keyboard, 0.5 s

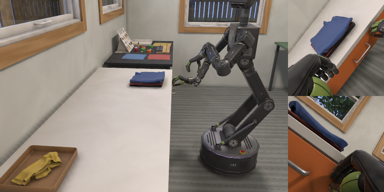R 275 799 2243, -83 56 -2, -56 -83 -3, 6, tips 15 36 125, 21 57 126, 4 57 125, -12 58 122, -27 60 110. L 396 591 1977, -3 100 -6, 91 0 -41, 55, tips 15 -12 124, 21 -81 125, 4 -82 125, -13 -82 122, -27 -84 110. Base. Camera 1534, 0 38 93, 100 0 0

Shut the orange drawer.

R> a4 r1 w1 z2 L> d1
